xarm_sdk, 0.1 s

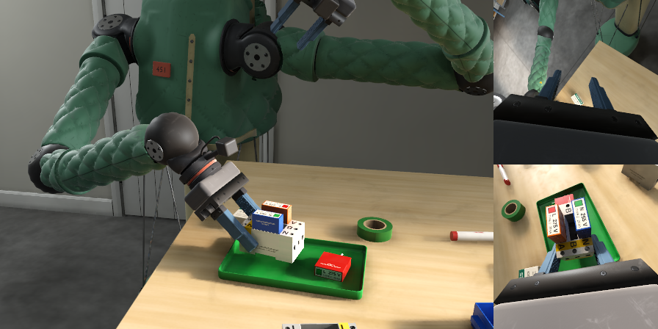R 728 485 49, 3 74 -67, 100 -3 0, 54. L 463 444 334, -8 -66 -75, -56 65 -51, 54. Camera 1417 758 449, -86 -36 -35, -39 92 0
right.set_servo_cartesian([728.3, 485.2, 48.9, 179.8, -47.6, 88.3])
right.set_gripper_position(416)
left.set_servo_cartesian([462.7, 443.9, 333.9, -145.4, -25.0, -155.0])
left.set_gripper_position(416)

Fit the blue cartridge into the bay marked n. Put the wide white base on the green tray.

right.set_servo_cartesian([728.8, 484.9, 34.9, 179.8, -47.7, 88.2])
right.set_gripper_position(337)
left.set_servo_cartesian([462.7, 443.9, 333.8, -145.4, -25.0, -155.0])
